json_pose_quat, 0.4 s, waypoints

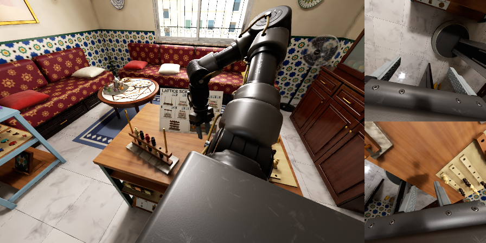R 209 -515 994, -27 12 -96, -39 -92 0, 40. L 376 87 1078, 0 0 -100, -97 -22 0, 110. Base. Head -62 40. Camera 90 -76 1442, 36 -68 -64, -88 -47 0
{"right": {"position": [0.209, -0.515, 0.994], "rotation": [0.031, -0.969, 0.197, 0.143], "gripper": 0.040}, "left": {"position": [0.376, 0.087, 1.078], "rotation": [0.000, -0.782, 0.623, -0.001], "gripper": 0.110}, "base": [0.000, 0.000, 0.000], "head": [-1.077, 0.696]}

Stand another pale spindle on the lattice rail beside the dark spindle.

{"right": {"position": [0.073, -0.541, 0.906], "rotation": [0.033, -0.969, 0.180, 0.166], "gripper": 0.039}, "head": [-1.076, 0.697]}
